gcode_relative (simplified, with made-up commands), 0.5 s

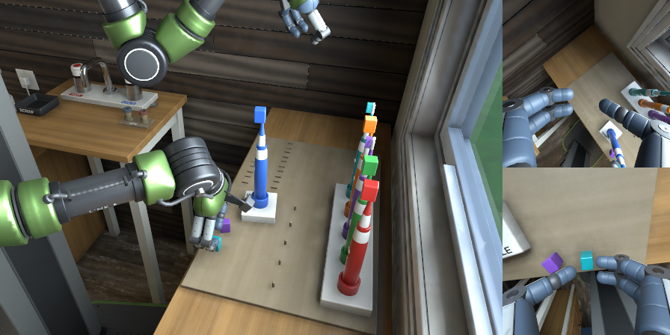R 348 -3 43, 0 0 -100, -26 -97 0, 25, tips 0 -22 130, 12 21 131, -12 21 130. L 527 303 349, 27 35 -90, 57 -81 -15, 33, tips 0 25 129, 12 -25 130, -12 -25 131. Base. Camera 446 -545 623, -4 80 -60, 100 5 1

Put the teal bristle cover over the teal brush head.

T1 G91 G1 X-0.5 Y0.1 Z-15.4 A0.0 B0.0 C0.0 S25.0
T2 G91 G1 X0.0 Y0.0 Z0.0 A0.0 B0.0 C0.0 S33.2
